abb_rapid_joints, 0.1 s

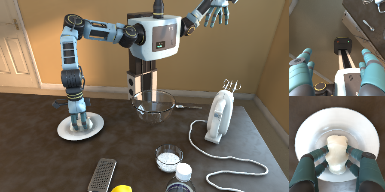R joints 44 114 -75 95 -74 61 2, 258 -622 22, 0 -1 -100, -92 39 0, 24, tips 19 -19 131, 19 21 131, -19 21 130, -19 -21 131. L joints 155 39 -114 102 -38 101 -32, 348 147 378, 0 0 -100, 0 -100 0, 112, tips 19 66 131, 19 -66 131, -19 -66 131, -19 66 131. Torso joints 726. Camera 960 -817 541, -69 54 -49, 62 79 0
T_ROB_R: MoveAbsJ [43.8,114.1,-75.2,94.8,-73.5,60.7,2.1], vmax, fine, tool0;
T_ROB_R: g_MoveTo 23.8;
T_ROB_R: Set_thumb [18.7,-18.7,130.8];
T_ROB_R: Set_index [18.6,21.3,130.6];
T_ROB_R: Set_middle [-18.6,20.9,130.3];
T_ROB_R: Set_ring [-18.6,-20.5,130.6];
T_ROB_L: MoveAbsJ [155.3,38.6,-113.7,102.3,-38.4,101.1,-31.9], vmax, fine, tool0;
T_ROB_L: g_MoveTo 111.7;
T_ROB_L: Set_thumb [18.6,66.1,131.0];
T_ROB_L: Set_index [18.6,-66.0,131.1];
T_ROB_L: Set_middle [-18.6,-66.1,131.1];
T_ROB_L: Set_ring [-18.6,66.1,131.0];
Set_torso [726.0];

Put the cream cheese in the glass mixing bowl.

T_ROB_R: MoveAbsJ [43.6,113.6,-75.5,94.4,-73.5,60.5,2.1], vmax, fine, tool0;
T_ROB_R: g_MoveTo 21.9;
T_ROB_R: Set_thumb [18.7,-17.9,131.0];
T_ROB_R: Set_index [18.6,20.2,131.0];
T_ROB_R: Set_middle [-18.6,20.2,130.7];
T_ROB_R: Set_ring [-18.6,-21.1,130.2];
T_ROB_L: MoveAbsJ [155.2,38.3,-113.6,102.1,-38.4,101.1,-31.9], vmax, fine, tool0;
